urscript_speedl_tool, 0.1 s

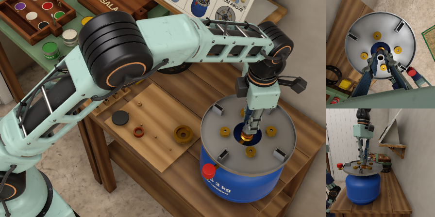R 195 947 610, 0 100 0, 9 0 -100, 21. Camera 1214, -2 82 57, 100 2 0

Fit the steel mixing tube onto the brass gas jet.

speedl(in_tool([0.000, 0.000, 0.000, 0.00, 0.00, 0.00]), a=5)
rq_move(196)
